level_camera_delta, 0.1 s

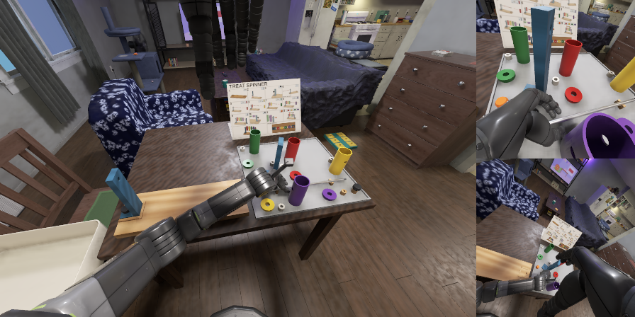R -28 65 242, 0 100 0, 9 0 100, 96, tips 15 -12 123, 21 106 124, 4 106 125, -13 107 122, -28 104 102. L 187 549 431, 67 74 -2, 17 -17 -97, 22, tips 15 -28 125, 23 -65 125, 6 -65 125, -10 -41 66, -21 -39 59. Base. Head 5 37. Camera 579, -1 67 74, 100 1 0

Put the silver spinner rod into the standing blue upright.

R500500500 L499501500500500500494t500496500i500503500m500504500r500500500l500500499 B500500500 E501500
